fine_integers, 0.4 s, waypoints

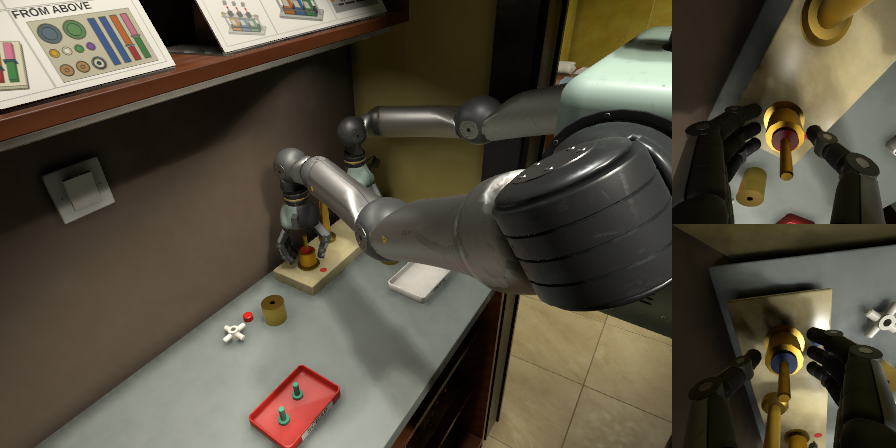R 719 -215 69, 0 -2 -100, -100 -6 0, 53, tips 0 -36 145, 23 34 147, 0 35 147, -23 34 147. L 696 15 68, -1 -1 -100, -81 -58 2, 52, tips 0 36 145, 23 -34 147, 0 -35 146, -23 -35 146. Base. Camera 13 564 664, 62 -60 -51, -73 -68 -9
71862,-21453,6886,22781,-21448,242,5273,0,-3589,14477,2303,3412,14663,0,3454,14683,-2303,3410,14653,69582,1478,6774,27785,-14303,-94,5248,0,3564,14473,2303,-3388,14654,0,-3454,14632,-2303,-3477,14648,0,0,0

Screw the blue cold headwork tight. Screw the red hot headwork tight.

71922,-21385,6813,22737,-21498,233,3760,0,-2724,14477,2303,2534,14663,0,2569,14684,-2303,2541,14653,69560,1466,6769,27744,-14392,-103,3746,0,2699,14473,2303,-2520,14654,0,-2579,14633,-2303,-2602,14649,1,5,4
